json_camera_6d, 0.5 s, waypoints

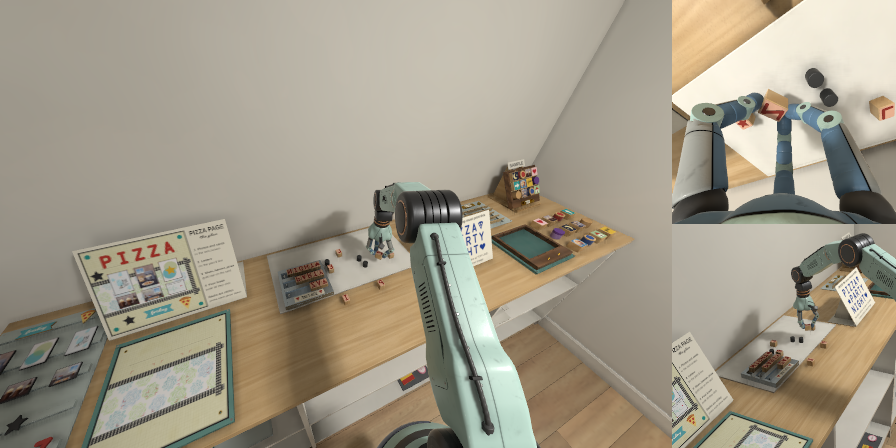R 169 115 933, -1 78 62, -81 -37 46, 19, tips 0 -34 147, 7 5 146, -8 5 147. Base. Camera 737, 0 -79 -62
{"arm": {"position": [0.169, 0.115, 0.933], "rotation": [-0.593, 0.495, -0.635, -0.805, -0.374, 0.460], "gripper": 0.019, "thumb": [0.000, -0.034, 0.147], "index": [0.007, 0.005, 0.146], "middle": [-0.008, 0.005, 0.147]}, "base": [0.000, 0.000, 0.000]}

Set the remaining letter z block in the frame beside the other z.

{"arm": {"position": [0.005, 0.157, 0.861], "rotation": [-0.823, 0.342, -0.454, -0.568, -0.512, 0.644], "gripper": 0.004, "thumb": [0.000, -0.026, 0.144], "index": [0.005, 0.001, 0.144], "middle": [-0.006, 0.000, 0.145]}, "base": [0.000, 0.000, 0.000]}
